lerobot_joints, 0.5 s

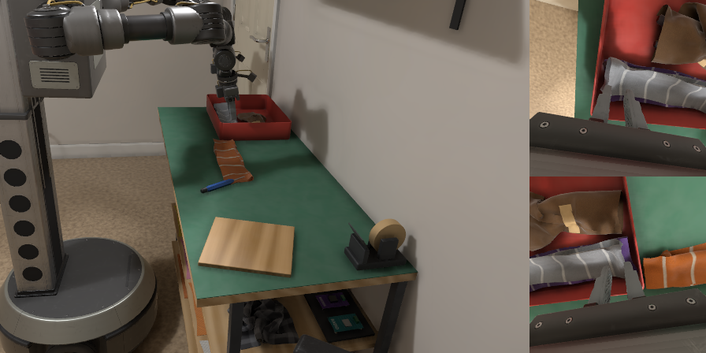R joints 96 -12 -108 71 -67 1 -9, 558 88 89, 19 10 -98, 6 -99 -8, 21. L joints 105 45 -122 94 -61 9 -39, 554 367 89, 6 -9 -99, 4 -100 9, 21. Torso joints 675. Base. Camera 327 -1428 608, 21 87 -44, 98 -20 8
{"right_j1.pos": 95.6, "right_j2.pos": -11.6, "right_j3.pos": -107.8, "right_j4.pos": 71.0, "right_j5.pos": -67.0, "right_j6.pos": 1.1, "right_j7.pos": -9.2, "right_grip.pos": 19, "left_j1.pos": 104.6, "left_j2.pos": 45.3, "left_j3.pos": -122.4, "left_j4.pos": 93.9, "left_j5.pos": -61.5, "left_j6.pos": 9.5, "left_j7.pos": -38.9, "left_grip.pos": 19, "t1.pos": 674.6, "forward.pos": 0.0, "left.pos": 0.0, "turn_left.pos": 0.0}

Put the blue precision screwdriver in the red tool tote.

{"right_j1.pos": 96.9, "right_j2.pos": -11.4, "right_j3.pos": -107.0, "right_j4.pos": 71.3, "right_j5.pos": -68.0, "right_j6.pos": 2.0, "right_j7.pos": -9.0, "right_grip.pos": 19, "left_j1.pos": 106.9, "left_j2.pos": 45.1, "left_j3.pos": -123.5, "left_j4.pos": 94.7, "left_j5.pos": -61.8, "left_j6.pos": 10.8, "left_j7.pos": -38.1, "left_grip.pos": 19, "t1.pos": 675.0, "forward.pos": 0.0, "left.pos": 0.0, "turn_left.pos": 0.0}
